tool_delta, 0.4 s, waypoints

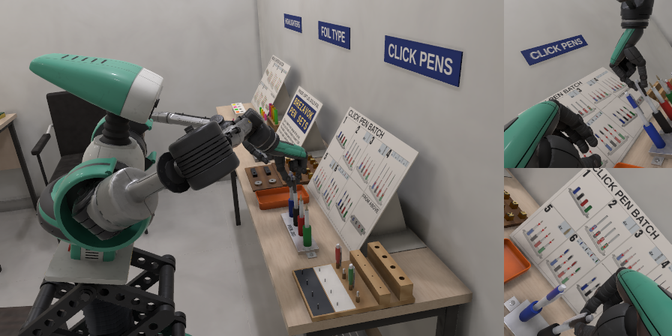R 74 496 1039, 11 99 -3, 91 -9 40, 1, tips 16 35 125, 16 56 126, 7 45 63, -10 43 56, -22 42 51. L 7 507 1245, 51 74 -44, -63 67 39, 8, tips 15 -35 125, 21 -58 125, 4 -59 126, -12 -59 122, -28 -61 110. Base. Camera 1446, -3 40 92, 100 8 0

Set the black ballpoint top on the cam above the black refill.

R500505507508500505499t500509497i502490496m500500500r500500500l500500500 L500500500t500500500i500501501m500500500r500500500l500500500 B500500500
